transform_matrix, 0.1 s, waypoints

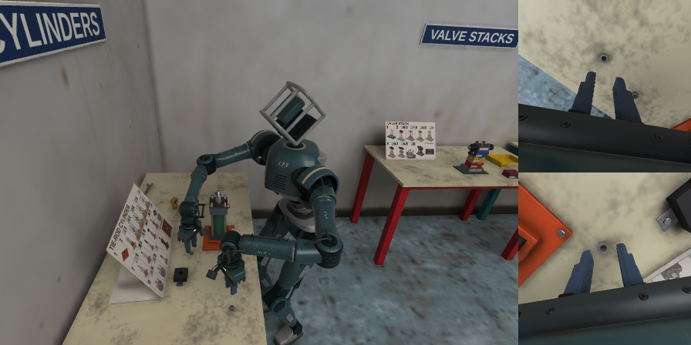R 519 -7 41, 0 1 -100, 78 63 0, 33. L 467 319 114, -1 0 -100, 14 -99 0, 25. Base. Camera 746 963 967, -43 -76 -48, -88 47 5
right matrix: -0.628 0.778 0.000 0.519 0.778 0.628 0.006 -0.007 0.004 0.004 -1.000 0.041; gripper: 0.033
left matrix: 0.991 0.136 -0.006 0.467 0.136 -0.991 0.002 0.319 -0.006 -0.002 -1.000 0.114; gripper: 0.025
base: 0.000 0.000 0.000

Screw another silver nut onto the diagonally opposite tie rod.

right matrix: -0.930 0.368 -0.008 0.518 0.368 0.930 0.000 -0.009 0.007 -0.003 -1.000 0.029
left matrix: 0.991 0.134 -0.013 0.467 0.134 -0.991 0.000 0.318 -0.013 -0.002 -1.000 0.113
